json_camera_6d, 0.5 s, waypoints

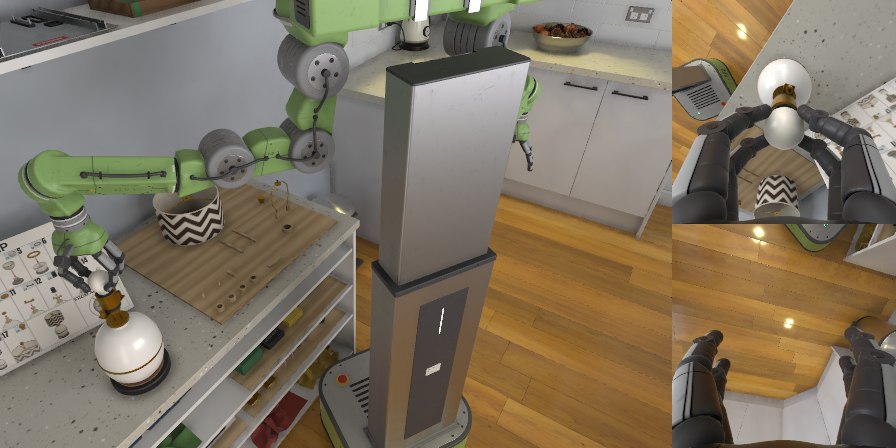R 573 -209 1551, 2 79 61, -94 -19 28, 126, tips 18 -74 147, 18 74 147, -18 74 147, -18 -74 147. L -488 116 957, 3 79 61, -100 5 -2, 26, tips 19 21 145, 18 -21 145, -18 -21 146, -18 21 146. Base. Camera 1734, -3 -79 -61
{"right": {"position": [0.573, -0.209, 1.551], "rotation": [-0.339, 0.579, -0.742, -0.940, -0.188, 0.283], "gripper": 0.126, "thumb": [0.018, -0.074, 0.147], "index": [0.018, 0.074, 0.147], "middle": [-0.018, 0.074, 0.147], "ring": [-0.018, -0.074, 0.147]}, "left": {"position": [-0.488, 0.116, 0.957], "rotation": [0.050, 0.612, -0.789, -0.998, 0.052, -0.023], "gripper": 0.026, "thumb": [0.019, 0.021, 0.145], "index": [0.018, -0.021, 0.145], "middle": [-0.018, -0.021, 0.146], "ring": [-0.018, 0.021, 0.146]}, "base": [0.000, 0.000, 0.000]}

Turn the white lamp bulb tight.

{"right": {"position": [0.573, -0.209, 1.551], "rotation": [-0.339, 0.578, -0.742, -0.940, -0.189, 0.283], "gripper": 0.126, "thumb": [0.018, -0.074, 0.147], "index": [0.018, 0.074, 0.147], "middle": [-0.018, 0.074, 0.147], "ring": [-0.018, -0.074, 0.147]}, "left": {"position": [-0.489, 0.112, 0.956], "rotation": [-0.057, 0.608, -0.792, -0.998, -0.016, 0.060], "gripper": 0.011, "thumb": [0.019, 0.016, 0.144], "index": [0.019, -0.012, 0.143], "middle": [-0.017, -0.013, 0.143], "ring": [-0.017, 0.012, 0.143]}, "base": [0.000, 0.000, 0.000]}
